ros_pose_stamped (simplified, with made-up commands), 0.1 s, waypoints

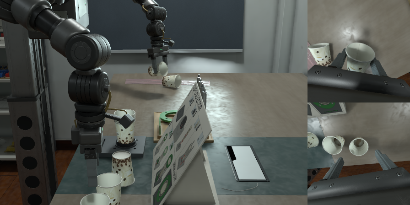R 238 -748 177, -1 0 -100, 6 -100 0, 90. L 462 355 139, 11 -12 -99, -76 -65 0, 62. Base. Camera 352 -1556 625, 4 94 -33, 100 -4 -1
right_pose: {position: {x: 0.2377, y: -0.7480, z: 0.1767}, orientation: {x: 1.000, y: 0.030, z: -0.007, w: 0.000}}
right_gripper: {position: 0.0896}
left_pose: {position: {x: 0.4616, y: 0.3554, z: 0.1390}, orientation: {x: 0.906, y: -0.415, z: 0.074, w: 0.032}}
left_gripper: {position: 0.0617}
base: {forward: 0.0000, left: 0.0000, turn_left: 0.000}

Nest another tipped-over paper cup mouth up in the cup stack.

right_pose: {position: {x: 0.2382, y: -0.7479, z: 0.1759}, orientation: {x: 0.999, y: 0.033, z: -0.008, w: -0.001}}
left_pose: {position: {x: 0.4375, y: 0.2563, z: 0.1790}, orientation: {x: 0.885, y: -0.431, z: 0.159, w: 0.075}}
left_gripper: {position: 0.0611}
